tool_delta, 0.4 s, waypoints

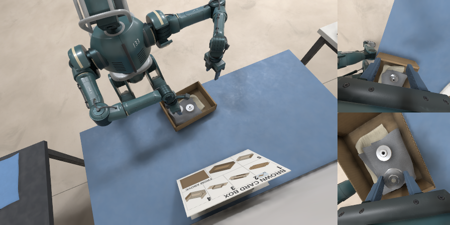R -45 906 439, 24 97 5, 24 -1 -97, 48. L 148 810 601, 0 100 0, 51 0 -86, 64. Base. Camera 1776, -10 90 42, 99 11 0

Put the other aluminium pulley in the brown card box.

R496498524500500500495 L500500500 B500500500
